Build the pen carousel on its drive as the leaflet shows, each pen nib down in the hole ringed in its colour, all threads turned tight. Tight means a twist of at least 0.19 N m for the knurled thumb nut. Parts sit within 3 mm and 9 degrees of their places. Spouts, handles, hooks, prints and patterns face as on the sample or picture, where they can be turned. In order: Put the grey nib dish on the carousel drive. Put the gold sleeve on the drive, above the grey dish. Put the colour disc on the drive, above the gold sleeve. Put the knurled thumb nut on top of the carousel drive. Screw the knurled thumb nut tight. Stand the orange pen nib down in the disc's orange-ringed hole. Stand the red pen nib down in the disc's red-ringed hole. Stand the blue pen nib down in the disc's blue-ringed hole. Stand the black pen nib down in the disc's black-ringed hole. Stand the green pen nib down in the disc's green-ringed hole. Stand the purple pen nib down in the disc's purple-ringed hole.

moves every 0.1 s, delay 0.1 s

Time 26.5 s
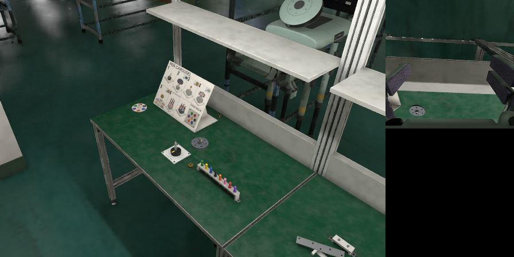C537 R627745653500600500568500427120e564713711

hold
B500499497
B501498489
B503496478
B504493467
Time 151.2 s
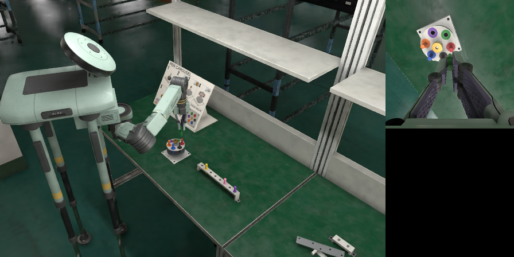C537 R482759596501600500596500529008e447718516

R493509509
hold
hold
R500500500500500500500
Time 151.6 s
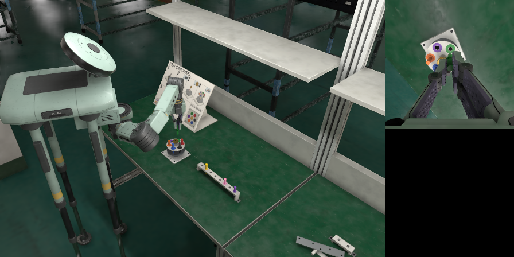C537 R479763601500600500597500526008e449718517

R500501500
R500506501
R501511501
R501516500
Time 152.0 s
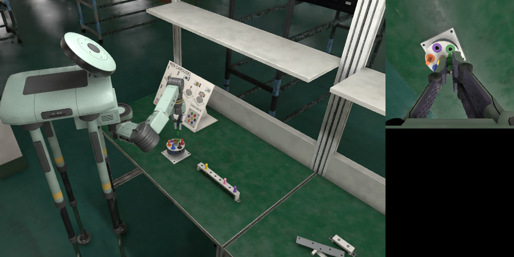C537 R479764601500600500597500526008e449718517

R500518500
R500519500
R500519500
R500520500
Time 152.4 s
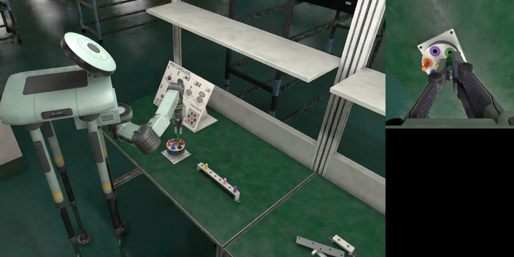C537 R479772601500600500597500526008e450721516

R500519500
R500515500
R500511500
R500507500
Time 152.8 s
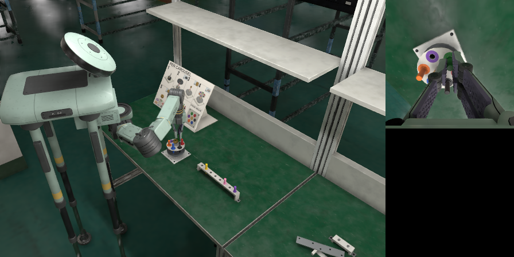C537 R479780601500600500597500526008e451724515

hold
hold
R500501500500500500509
hold
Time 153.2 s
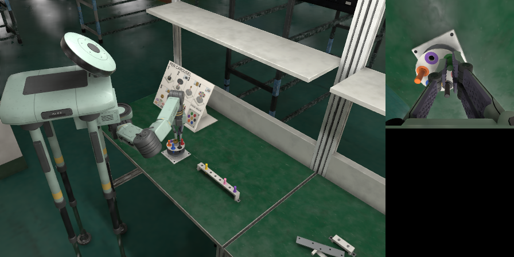C537 R479781601500600500597500526008e451724515

R500500500
hold
hold
hold
R500495500
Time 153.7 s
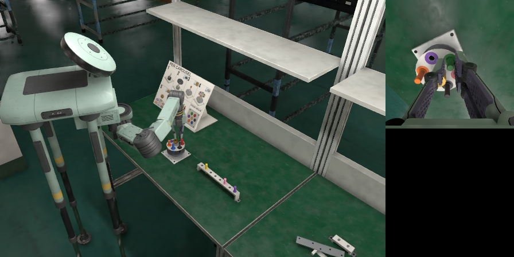C537 R479781601500600500597500526017e451725515

R500489500
R500486500
R501486498
R506488493500499500500
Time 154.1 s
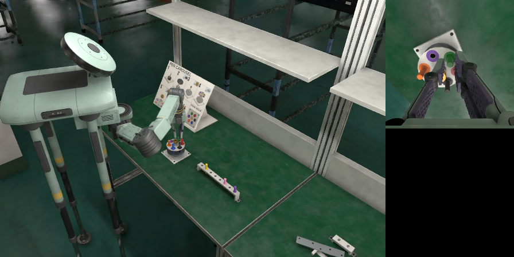C537 R479777601500600500597500526017e451723516

R511490486500497500503
R519492476500495500500
R526494468500494500500
R530497462500494500500e488515488
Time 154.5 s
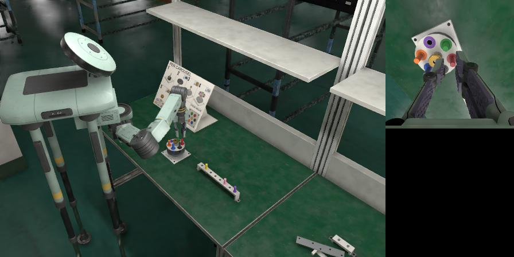C537 R484773595500600500595500530020e448725513

R532500459500494500500e489514490
R533502458499494500500e487503493
R533504459499494499500e486494496
R534504458499493499500
